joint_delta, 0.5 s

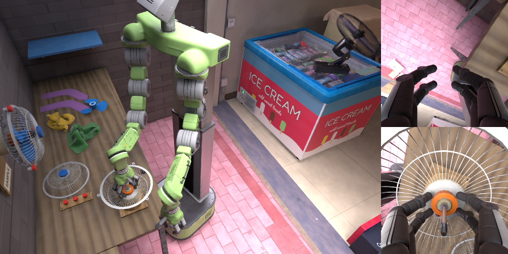R joints -41 20 14 73 128 138 164, 448 125 120, 0 0 -100, 100 8 0, 46, tips 19 -31 146, 18 31 146, -18 31 146, -18 -32 146. L joints 35 -21 71 51 135 128 -162, 410 424 124, 0 -1 -100, 13 -99 1, 30, tips 18 23 147, 18 -23 147, -18 -23 146, -18 23 147. Torso joints 821. Base. Camera 717 860 1196, -51 -53 -68, -72 69 0

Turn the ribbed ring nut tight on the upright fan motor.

R499488524495495509355504t500498501i500502500m500501500r500499500 L500499500500500500500501t500500500i500500500m500500500r500500500 B500500500
